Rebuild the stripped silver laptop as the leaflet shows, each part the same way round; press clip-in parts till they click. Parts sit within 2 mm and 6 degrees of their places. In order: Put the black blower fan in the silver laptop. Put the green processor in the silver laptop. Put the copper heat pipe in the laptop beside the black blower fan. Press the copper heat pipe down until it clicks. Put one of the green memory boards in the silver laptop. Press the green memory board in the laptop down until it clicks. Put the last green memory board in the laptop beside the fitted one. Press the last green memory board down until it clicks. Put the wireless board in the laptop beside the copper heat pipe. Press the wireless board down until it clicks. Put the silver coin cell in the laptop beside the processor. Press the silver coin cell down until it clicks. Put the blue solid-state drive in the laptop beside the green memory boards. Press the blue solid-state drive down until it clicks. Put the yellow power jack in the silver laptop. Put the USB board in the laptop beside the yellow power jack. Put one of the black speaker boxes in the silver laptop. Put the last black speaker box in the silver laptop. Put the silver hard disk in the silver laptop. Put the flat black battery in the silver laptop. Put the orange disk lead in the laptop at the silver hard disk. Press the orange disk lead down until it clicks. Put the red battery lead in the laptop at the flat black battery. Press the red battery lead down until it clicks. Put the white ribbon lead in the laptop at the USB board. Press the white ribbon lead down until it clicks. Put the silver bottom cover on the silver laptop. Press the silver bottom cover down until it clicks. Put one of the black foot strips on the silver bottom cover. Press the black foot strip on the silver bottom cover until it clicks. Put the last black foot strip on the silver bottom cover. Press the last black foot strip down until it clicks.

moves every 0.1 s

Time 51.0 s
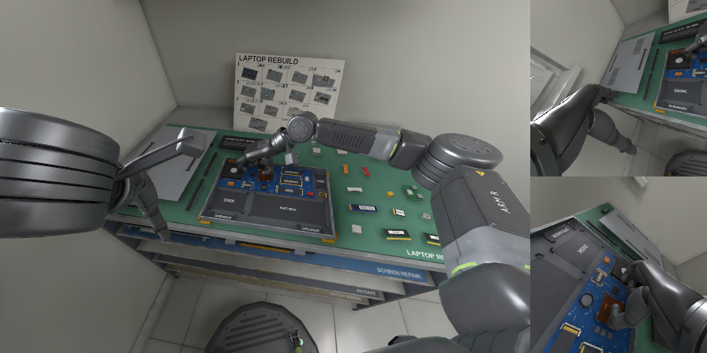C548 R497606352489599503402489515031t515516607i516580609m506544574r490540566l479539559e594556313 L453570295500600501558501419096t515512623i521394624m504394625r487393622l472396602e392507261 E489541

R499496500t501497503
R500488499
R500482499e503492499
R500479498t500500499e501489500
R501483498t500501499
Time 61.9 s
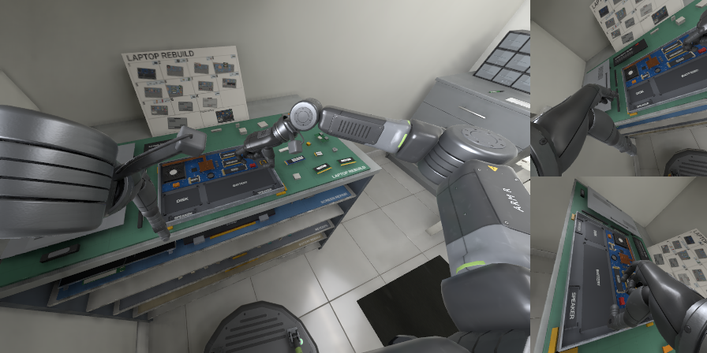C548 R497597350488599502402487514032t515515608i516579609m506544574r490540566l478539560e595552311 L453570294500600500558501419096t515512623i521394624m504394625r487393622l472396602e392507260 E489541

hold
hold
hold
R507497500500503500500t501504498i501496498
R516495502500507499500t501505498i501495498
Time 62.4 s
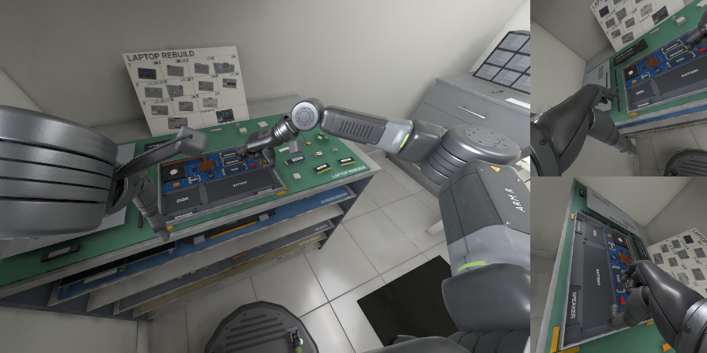C548 R498597351488599502402488516029t516517607i516577608m506544574r490540566l478539560e595552311 L454570294500600500558501419096t515512623i521394624m504394625r487393622l472396602e392507260 E489541

R530495504500514498500
R541497506499519498500t500501500i500499500
R552499508499523497500t500506499i500495499m500500498r500500499l501500499
R557500509498526497500t500501500i500498500m500499500r500500501l501500500e535491473
R558499509498527497500t500503499i500496499r499500500e531491473
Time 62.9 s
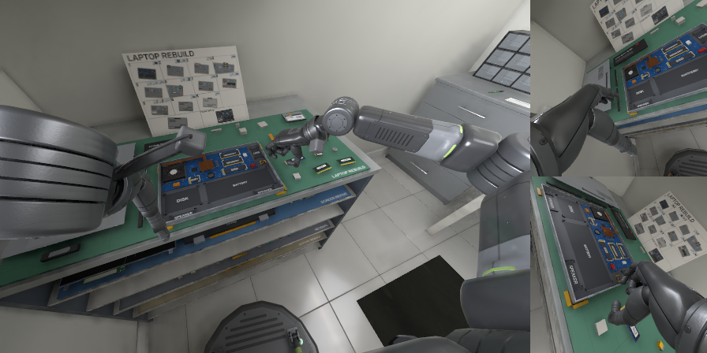C548 R522596355493600504414492551021t516522606i517572607m506543574r490540566l479539559e610548301 L453570294500600500558501419096t515512623i521394624m504394625r487393622l472396602e392507260 E489541

R558500509498527497500t501509498i501491497m500500498r500500498l500500498e529494472
R557500510498527497500t500498500i500499500m500501500r500499500l500499500
R557501510497527497500t500498501i499503502m500500501r500500501
R554505509497525497500t500495501l500500501
R547510508497521498500
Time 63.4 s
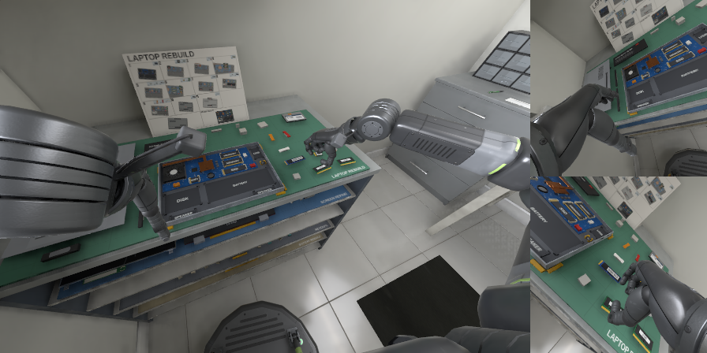C548 R550598359498600501444498583021t516522606i517572608m506543574r490540566l479539560e622548288 L453570295500600500558501419096t515512623i521394624m504394625r487393622l472396602e392507260 E489541

R530516504498514498500i500501500
R515518502499507499500
R503511500
R500504500
hold
hold
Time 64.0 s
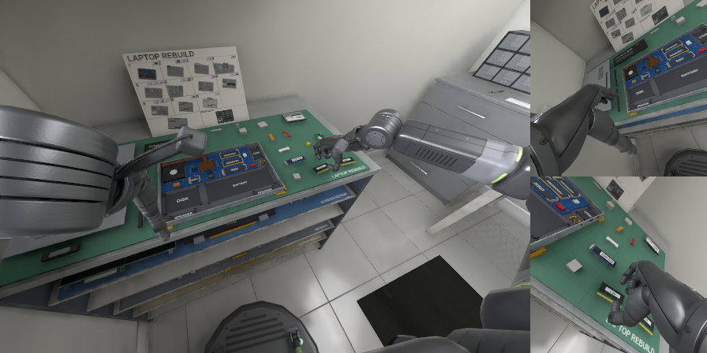C548 R556604361499600500452500588021t516522606i517572608m506543575r490540566l479539560e624550285 L453570295500600500558501419096t515512623i521394624m504394625r487393622l472396602e392507260 E489541

hold
hold
hold
R498498499
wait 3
R500505499501501499500
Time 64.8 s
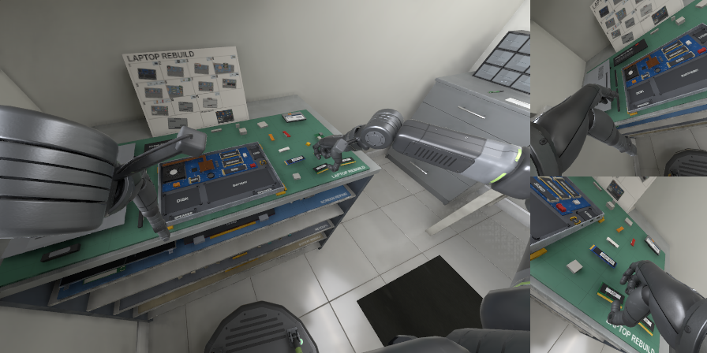C548 R556604361499600500452500588021t516522606i517572608m506543575r490540566l479539560e624550285 L453570295500600500558501419096t515512623i521394624m504394625r487393622l472396602e392507260 E489541

R500512499
R500515499
R499513499
R499507499
hold
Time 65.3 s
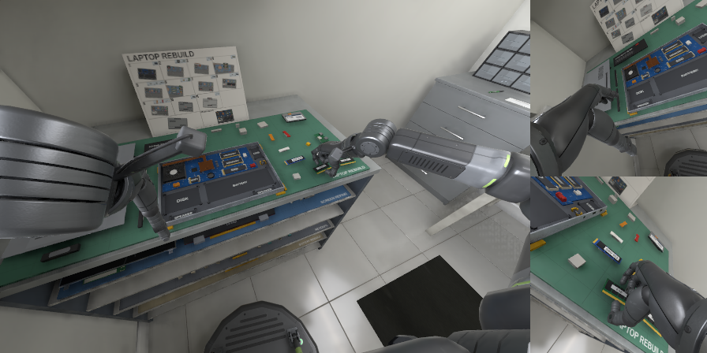C548 R556610361500600500453500588021t516522606i517572608m506543575r490540566l479539560e624551286 L453570295500600500558501419096t515512623i521394624m504394625r487393622l472396602e392507260 E489541

R500499499
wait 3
Rt500502500i500497500
Rt501505500i501495500
Ri501495500
Ri501495500
Rt500502500i500495500
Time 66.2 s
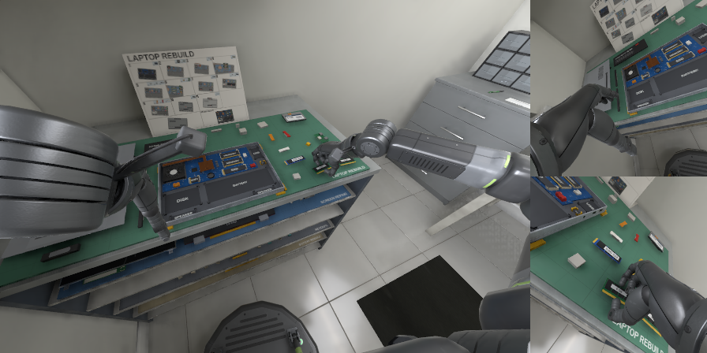C548 R556610361500600500453500588015t517526606i518567608m506543575r490540566l479539560e624551286 L453570295500600500558501419096t515512623i521394624m504394625r487393622l472396602e392507260 E489541

Rt500499500i500498499m500500499r500500499
Rt500501499i501497498m500500497r500500497l500500498
Rt500502499i501498498l501500497
Rt500505499i500496499m500500497r500500497
Rt500504499m500500497r500500497l501501497
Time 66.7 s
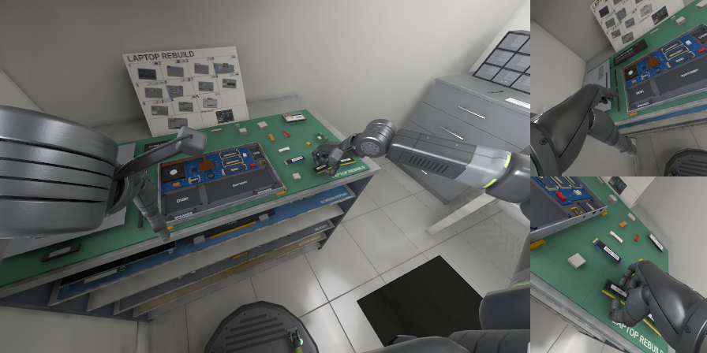C548 R556610361500600500453500588014t517526606i517567608m506543571r490540563l479539557e624551286 L453570295500600500558501419096t515512623i521394624m504394625r487393622l472396602e392507260 E489541

Rm500500497r500500497
Ri501495498m500500497r500500497l500500498
Rm500500497r500500497l500500498
hold
R499496499m500500497r500501498l500501498e500495500
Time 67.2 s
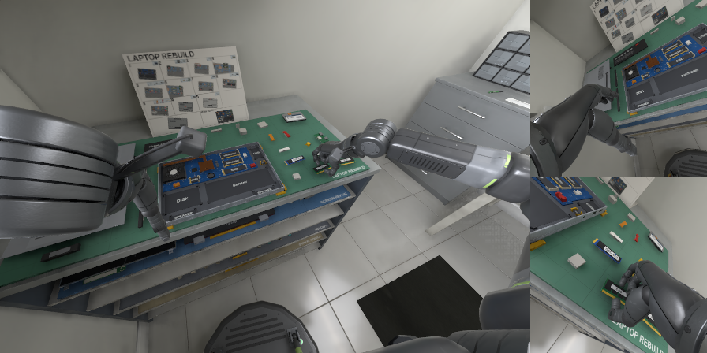C548 R556610361500600500453500588014t517526607i517567608m506543567r490540559l479540553e624551286 L453570295500600500558501419096t515512623i521394624m504394625r487393622l472396602e392507260 E489541

R499489500
R492481501501501500500
R480477502m500501499r500502499
R465479504501502501500
R452486507501502501500
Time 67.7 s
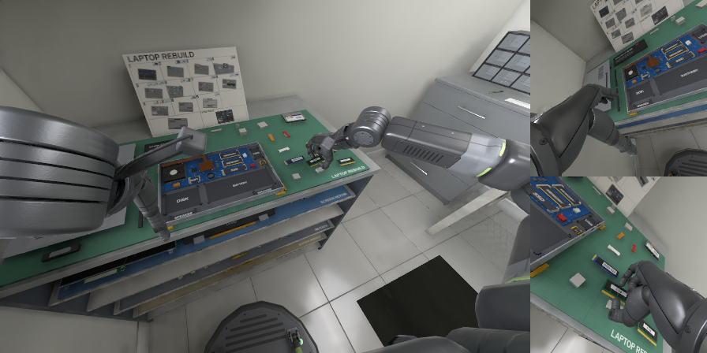C548 R546602362499600501455498589015t517526607i517566608m506544564r490542557l478541552e621549290 L453570295500600500558501419096t515512623i521394624m504394625r487393622l472396602e392507260 E489541

R446493509502502501500
R444496509502502501500e463495535
R444497508502502501500
R445497508502502501500
R444497508502502501500
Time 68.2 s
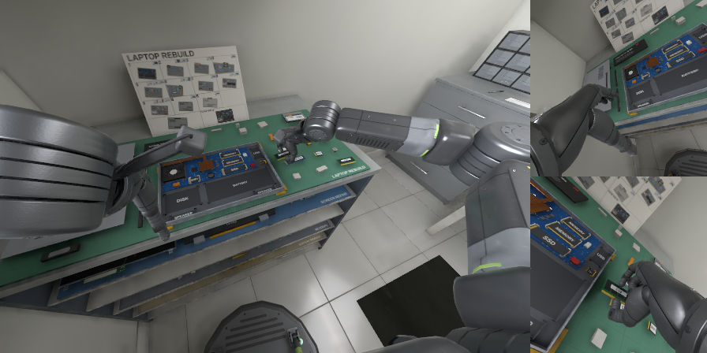C548 R522601367498600504458496590015t517526607i517566608m506544564r490542557l478541552e603547306 L453570294500600500558501419096t515512623i521394624m504394625r487393622l472396602e392507260 E489541

R444497508502502501500e454499526
R444497508502503501500e452498523
R445497508502503501500e450499520
R444498508502502501500e448501517
R444499508502502501500e446502514
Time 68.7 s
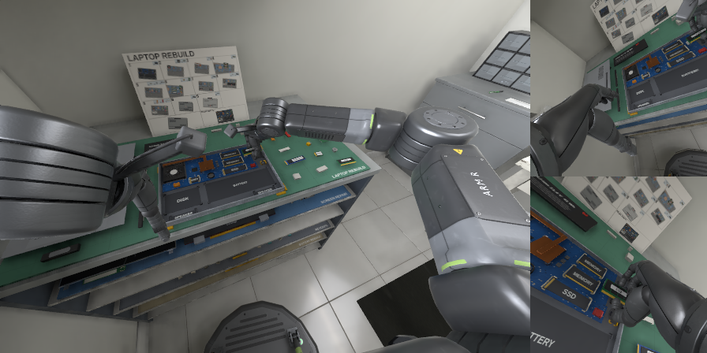C548 R491600372497600506462493592015t517526607i517566608m506544564r490542557l478541552e579547317 L454570294500600501558501419096t515512623i521394624m504394625r487393622l472396602e392507260 E489541

R448501508502502501500e448503510
R454505507502502501500
R466509505
R481513502
R494512501
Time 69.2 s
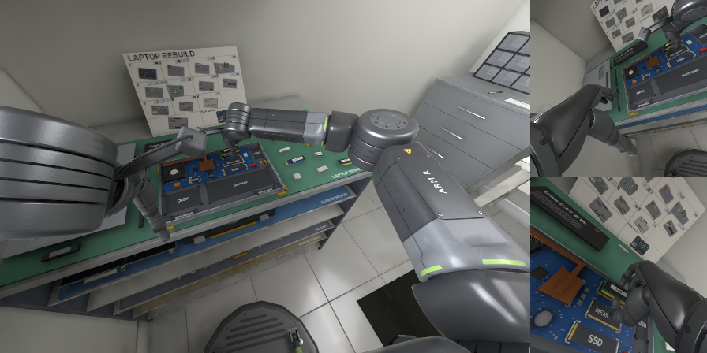C548 R474605375497600508464491593015t517526607i517566608m506544564r490542557l478541552e559550321 L454570294500600501558501419096t515512623i521394624m504394625r487393622l472396602e393507260 E489541

R499506500501500500500
hold
R501499499
hold
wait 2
R502499499
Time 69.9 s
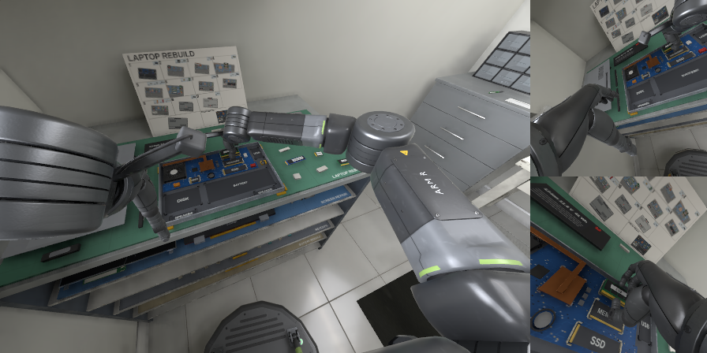C548 R474606376497600509464491593015t517526607i517566608m506544564r490542557l478541552e559551321 L454570294500600500558501419096t515512623i521394624m504394625r487393622l472396602e393507260 E489541

R503499499
hold
R501499499
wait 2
R500500499
R500501499
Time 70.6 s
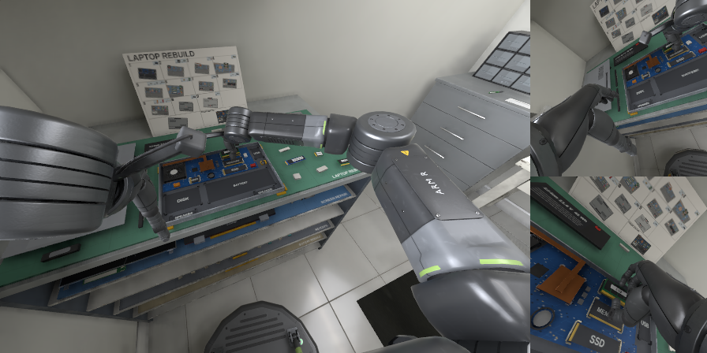C548 R474606376497600509464491593015t517526607i517566608m506544564r490542557l478541552e559551321 L454570294500600500558501419096t515512623i521394624m504394625r487393622l472396602e393507260 E489541

R500502499
R501502499501501501500
R501502499
R501502500500500500500
hold
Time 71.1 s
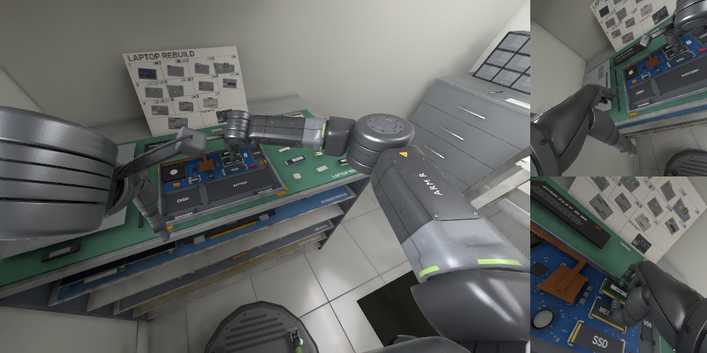C548 R474608376496599509464490593015t517526607i517567608m506544564r490542557l478541552e559552321 L454570294500600501558501419096t515512623i521394624m504394625r487393622l472396602e393507260 E489541

hold
hold
R501500499t499502499i500497499
Rt499500500i500499500
R501499499t500499500i500501500
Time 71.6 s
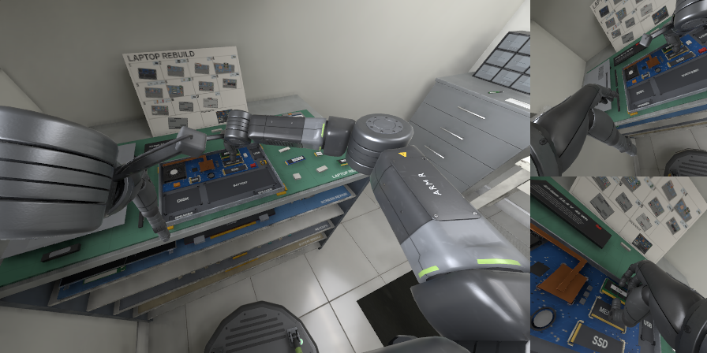C548 R474608376496600509464490593015t517526607i517567608m506544564r490542557l478541552e559552321 L454570294500600500558501419096t515512623i521394624m504394625r487393622l472396602e393507260 E489541

R501498499t500498500i500502500
R501495499t500497500i500503500
R500491501t500496500i500504500
R498490506501500501500i500504500m500499503r500500502l500500502
R495492511502500501500m500500506r500499504l500499504
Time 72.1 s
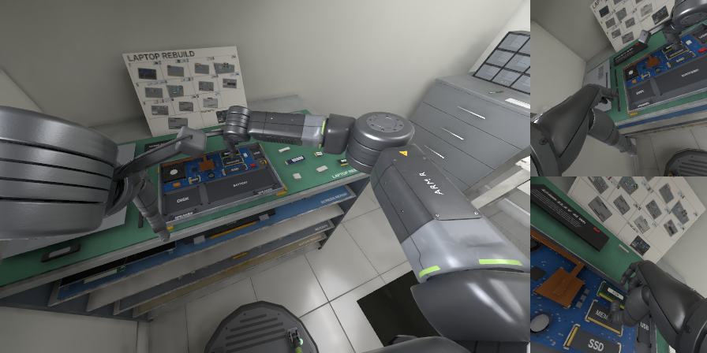C548 R473605377496599510464489593021t517522606i517572608m506544566r490542558l478541553e558551321 L454570294500600500558501419096t515512623i521394624m504394625r487393622l472396602e392507260 E489541

R495498513502500501500m500499507l500499503
R495502512m500500506
R497504507m500500504r500500502l500500502e493501500
R499505502501500500500l500500503
R501508500r500500502l500500502
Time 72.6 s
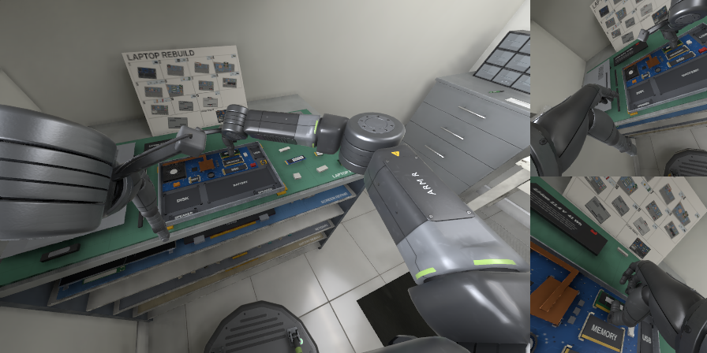C548 R472606381495599512464488593022t517521606i517572608m506544573r490542563l478540558e555552320 L454570294500600500558501419096t515512623i521394624m504394625r487393622l472396602e393507260 E489541

R501512499m500500501r500500502l501500502
R501516499
R501519500r500500502
R501520501t501498503r500499501l500499501
R502519501i499500499
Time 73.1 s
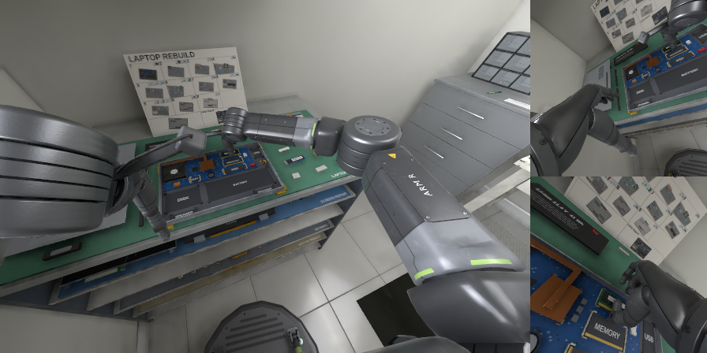C548 R471608382495599512464487592019t515524604i517572608m506544574r490541565l479539560e554553322 L453570295500600501558501419096t515512623i521394624m504394625r487393622l472396602e392507261 E489541

R502512502t502497504r500499501
R502503502t503496505
R502495502
R502488501t502496504
R501483499e502489500
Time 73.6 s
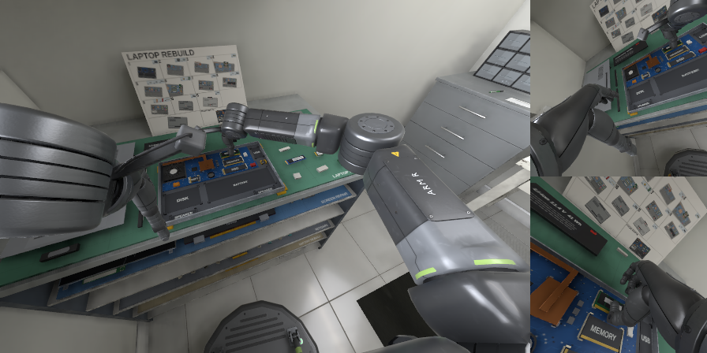C548 R472605381496599511464488593023t518520609i517572607m506544574r490540566l478539560e555552320 L454570294500600500558500419096t515512623i521394624m504394625r487393622l472396602e393507259 E489541

R501479498t500500499
R501482498t499501498
R501487499t499502498
hold
hold
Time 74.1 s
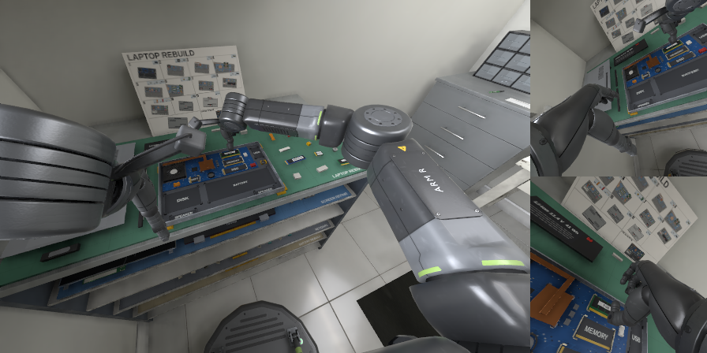C548 R472599381496599512464488593022t517521607i517572607m506544574r490540566l478539560e555548320 L454570294500600501558501419096t515512623i521394624m504394625r487393622l472396602e393507260 E489541

R501499499
hold
hold
R507495499
R516492498
R531492497499501500500
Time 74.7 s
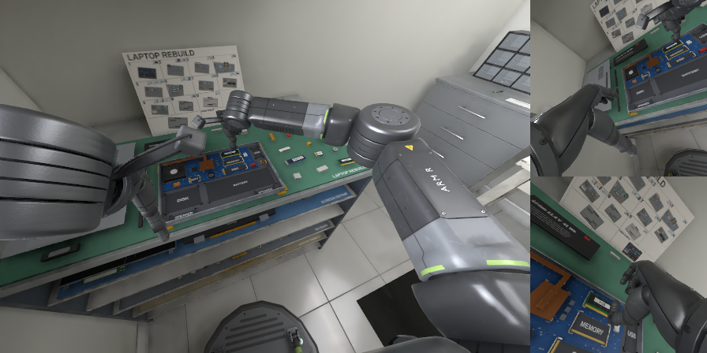C548 R475597381496599512464488593022t517521607i517572607m506544574r490540566l478539560e558547320 L454570294500600501558501419096t515512623i521394624m504394625r487393622l472396602e393507259 E489541

R543494495
R554497495498501500500e549495494
R559498494498501499500e552496490
R561499493498501499500e551496487
R561499493497501499500
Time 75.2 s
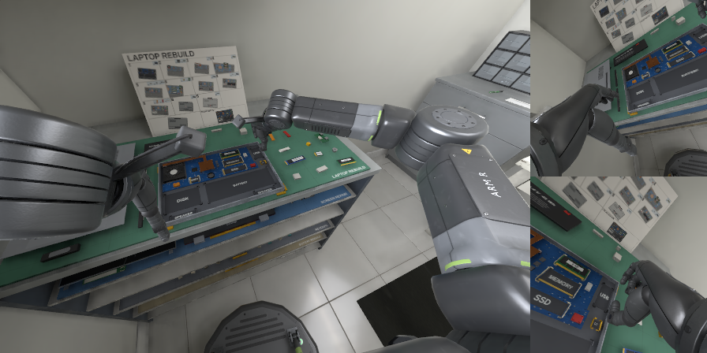C548 R503597378497600509466490594022t517521607i517572607m506544574r490540566l478539560e582546317 L454570294500600501558501419096t515512623i521394624m504394625r487393622l472396602e392507260 E489541

R560500493
R560499494498501499500
R560499494498501499500e545500475
R561499494497501499500e542498473
R560499493497501499500
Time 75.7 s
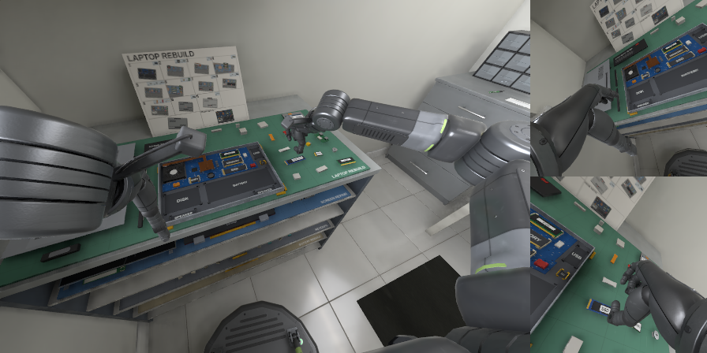C548 R533597375498600505468494594022t517521607i517572607m506544574r490540566l478539560e605546305 L453570294500600500558501419096t515512623i521394624m504394625r487393622l472396602e392507260 E489541

R561499493498502499500
R561499493498502499500
R560500493
R560499494498501499500
R559500494498501499500e523500471
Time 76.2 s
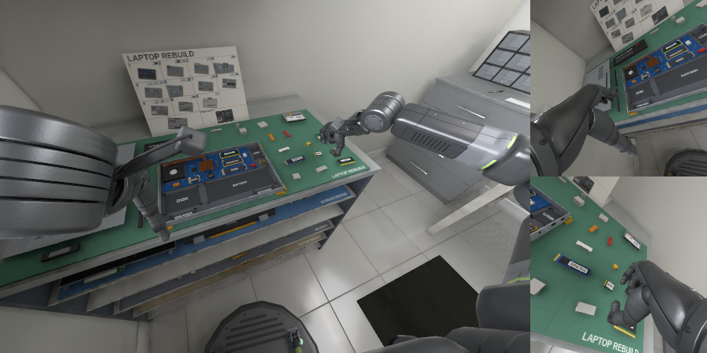C548 R563597372499600502470498595022t517521607i517572607m506544574r490540566l478539560e621548289 L453570295500600500558501419096t515512623i521394624m504394625r487393622l472396602e392507260 E489541

R556504494498501499500
R548509494498501499500
R532515496
R515517498
R504513499
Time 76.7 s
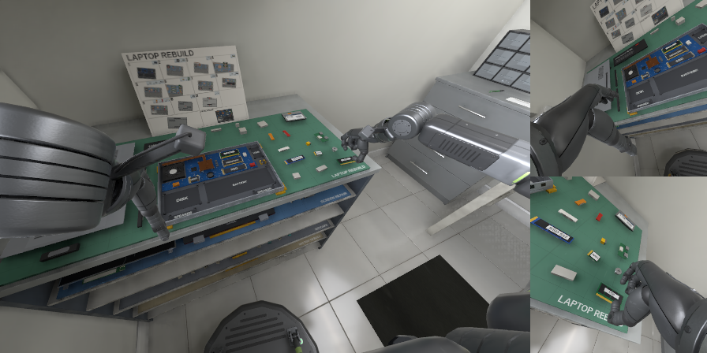C548 R580603370500600500471500596022t517521607i517572607m506544574r490540566l478539560e628549279 L453570294500600501558501419096t515512623i521394624m504394625r487393622l472396602e392507260 E489541

hold
hold
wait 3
R497498499
hold
hold
